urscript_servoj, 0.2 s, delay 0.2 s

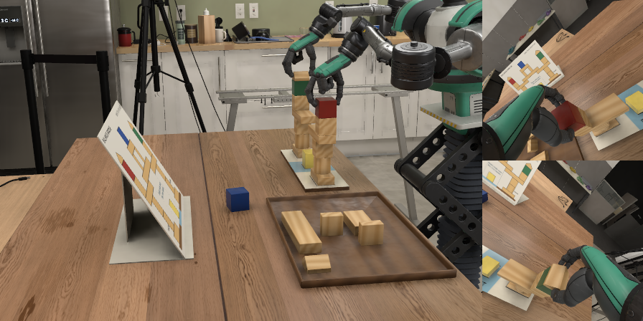R joints 61 104 -48 133 78 -60 40, 411 -344 290, 0 1 -100, 100 -1 0, 50, tips 14 14 125, 24 79 126, 6 79 126, -10 43 55, -22 42 51. L joints 86 35 -77 129 50 -100 86, 413 24 259, 0 0 -100, -100 0 0, 50, tips 15 -13 124, 24 -79 125, 6 -79 126, -10 -43 55, -22 -42 50. Torso joints 258. Base. Camera 816 1699 580, -9 -96 -28, -99 10 -2
servoj([1.0614, 1.8081, -0.8383, 2.3242, 1.3686, -1.0387, 0.6898]) # right
rq_move(121) # right
set_thumb([0.014, 0.014, 0.125]) # right
set_index([0.024, 0.079, 0.126]) # right
set_middle([0.006, 0.079, 0.126]) # right
set_ring([-0.010, 0.043, 0.055]) # right
set_little([-0.022, 0.042, 0.051]) # right
servoj([1.4980, 0.6051, -1.3515, 2.2451, 0.8704, -1.7423, 1.4969]) # left
rq_move(121) # left
set_thumb([0.015, -0.013, 0.124]) # left
set_index([0.024, -0.079, 0.125]) # left
set_middle([0.006, -0.079, 0.126]) # left
set_ring([-0.010, -0.043, 0.055]) # left
set_little([-0.022, -0.042, 0.050]) # left
set_torso([0.258])
set_base([0.000, 0.000, 0.0000])

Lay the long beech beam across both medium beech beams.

servoj([1.0812, 1.8053, -0.8025, 2.3155, 1.4112, -1.0798, 0.6696]) # right
rq_move(104) # right
set_thumb([0.014, 0.011, 0.125]) # right
set_index([0.024, 0.082, 0.126]) # right
set_middle([0.006, 0.082, 0.126]) # right
set_ring([-0.010, 0.042, 0.060]) # right
set_little([-0.022, 0.040, 0.054]) # right
servoj([1.5309, 0.6085, -1.2953, 2.2423, 0.9328, -1.7753, 1.4711]) # left
rq_move(105) # left
set_thumb([0.015, -0.011, 0.124]) # left
set_index([0.024, -0.082, 0.125]) # left
set_middle([0.006, -0.082, 0.126]) # left
set_ring([-0.010, -0.042, 0.059]) # left
set_little([-0.021, -0.040, 0.053]) # left
set_base([0.000, 0.000, -0.0002])
